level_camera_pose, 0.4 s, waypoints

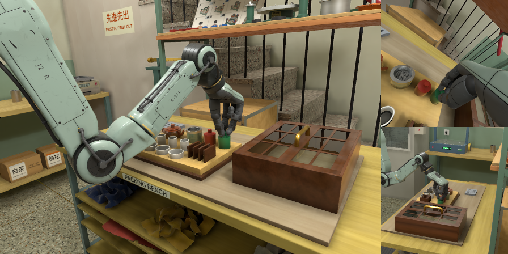R 93 253 781, 0 100 1, 70 -1 72, 3, tips 19 43 149, 31 67 150, 8 64 149, -13 51 67. Base. Camera 351, -2 29 96, 100 5 0
R523563445500600501570499572003t500500500i500500500m500500500r500500500 B500500500

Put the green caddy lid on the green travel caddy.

R523562445500600500570500572000t501511497i499495498m500497499
